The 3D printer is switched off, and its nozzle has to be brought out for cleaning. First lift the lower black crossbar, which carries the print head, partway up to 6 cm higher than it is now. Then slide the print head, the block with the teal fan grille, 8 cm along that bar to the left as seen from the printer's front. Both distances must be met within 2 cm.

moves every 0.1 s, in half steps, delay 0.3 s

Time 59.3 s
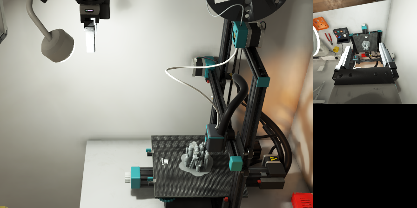C535 R470623479500600500494500600068

hold
R514494488
R537484468
R559480447499498497500
R573480435495494494500
R580484427494492492500
R581492423491490489500
R579502422488486486500
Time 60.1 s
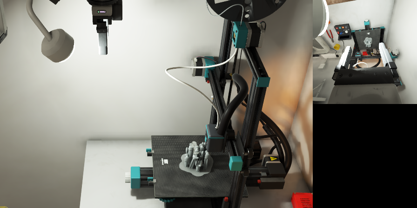C535 R481620469502600499492501600068

R579510422487482481500
R576518425484478478500
R570526430483476476500
R561530440483476476500
R552532449481476475500
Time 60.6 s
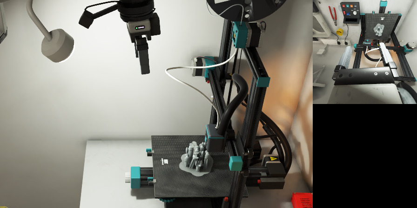C535 R501620450515598491481512597068

R547534456481476475500
R543536463483476476500
R537536470483476476500
R533534475483476476500
R532534479483476476500
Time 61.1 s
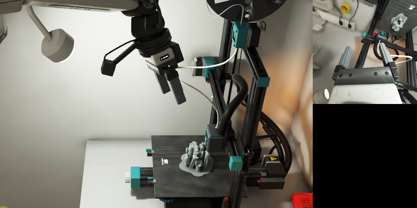C535 R517630434542588480464537586068

R529536482481476475500
R525536487481476475500
R524534491483476476500
R523534493483476476500
R520534496483476476500
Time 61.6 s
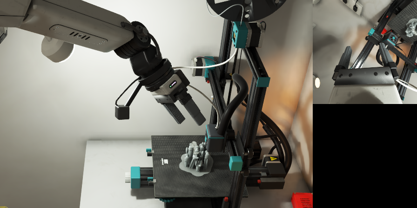C535 R525640429566572478457560568068

R519534500483476476500
R518534504481476475500
R517532505481476475500
R516530509483476476500
R515530511483476476500
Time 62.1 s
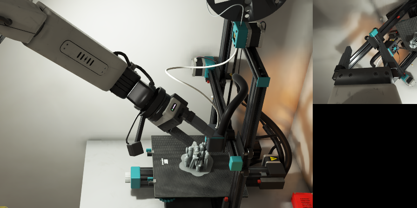C535 R531649428584552485460579546068

R513530512483476476500
R510530516483474476500
R509530519483474476500
R510530522483476476500
R508530521481476475500
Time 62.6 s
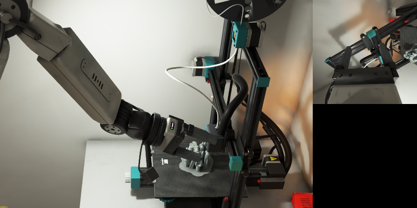C535 R534657430595532496470592526068

R505528523482476478500
R505524523485480481500
R505518518488484484500
R503514511492488487500
R500508506496494492500
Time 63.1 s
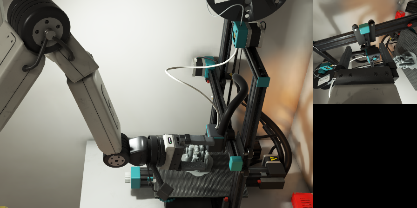C535 R536665437598510516489599504068

R499504502499498497500
hold
hold
R504500501500500500474
R523496505
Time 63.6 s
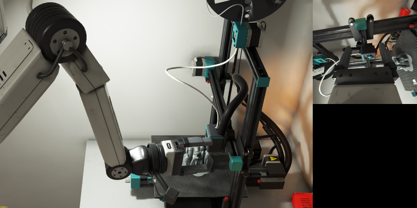C535 R536667439598505522495600499068

R544494508
R553498511
R551502510
R537502508500500500483
R523500505
hold
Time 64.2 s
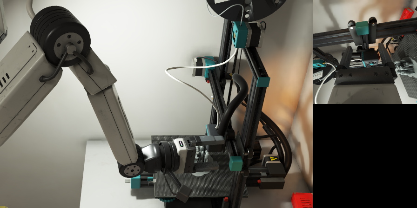C535 R544667440598505522495600499053

R502500501
hold
R500500500500500500464
hold
hold
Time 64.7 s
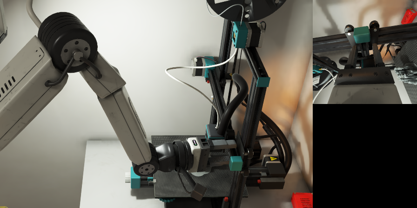C535 R550667441598505522495600499036

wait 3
R500490500
R500476500
R500456500
R500438500
R500432500
R500428500
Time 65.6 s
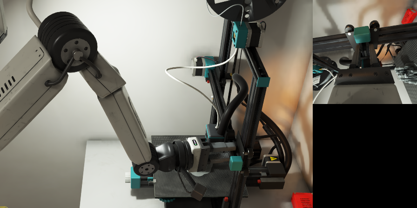C535 R550666441597505522495600499020

R500438500
R500452500
R500468500
hold
hold
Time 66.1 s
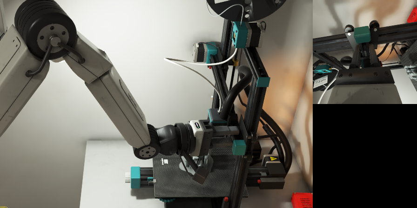C535 R550654441597507522493600499020

hold
R498492499500500500500
hold
hold
hold
R500500500500500500518
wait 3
R494500500
